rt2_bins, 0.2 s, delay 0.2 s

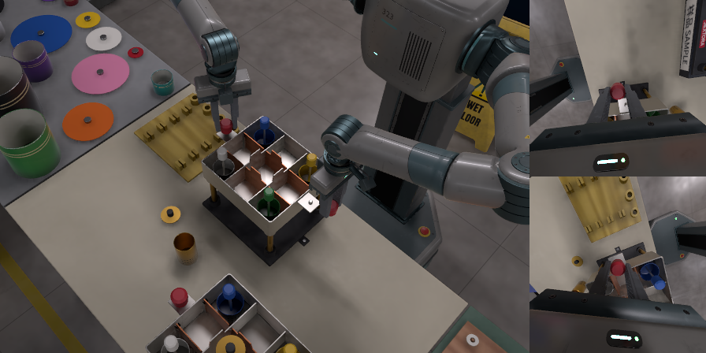R 520 -230 1044, 0 0 -100, -86 51 0, 33. L 506 121 1031, -1 1 -100, 100 0 -1, 33. Base. Camera 1089 481 2111, -40 -40 -82, -71 70 1

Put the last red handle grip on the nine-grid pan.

0 128 128 128 128 128 128 209 129 123 126 128 127 126 209 128 128 128
